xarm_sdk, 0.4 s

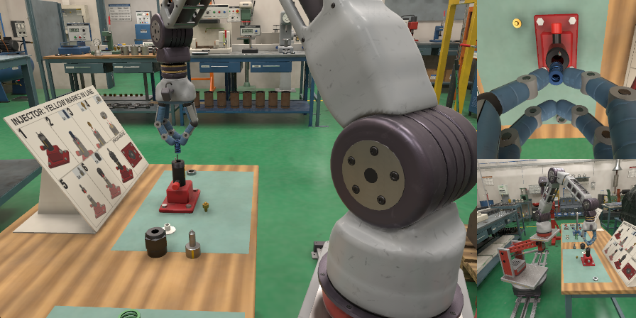R 794 -308 171, 0 0 -100, 94 33 0, 10, tips 18 -13 146, 18 13 146, -18 5 146, -18 -6 146. Base. Camera 314 439 432, 37 -86 -34, -92 -39 -1
arm.set_servo_cartesian([794.4, -307.9, 170.8, 179.8, 0.0, 109.2])
arm.set_gripper_position(67)
arm.move_thumb(18.4, -13.0, 146.3)
arm.move_index(18.4, 12.9, 146.0)
arm.move_middle(-18.4, 5.0, 145.7)
arm.move_ring(-18.4, -5.9, 145.7)
base.move(0.0, 0.0, 0.0)

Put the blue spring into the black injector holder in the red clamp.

arm.set_servo_cartesian([796.9, -303.5, 166.8, 179.8, -0.2, 109.3])
arm.set_gripper_position(0)
arm.move_thumb(18.4, -1.9, 141.7)
arm.move_index(18.4, -3.6, 139.3)
arm.move_middle(-18.4, -9.7, 138.1)
arm.move_ring(-18.4, 9.1, 138.0)
base.move(0.1, -0.2, 0.0)
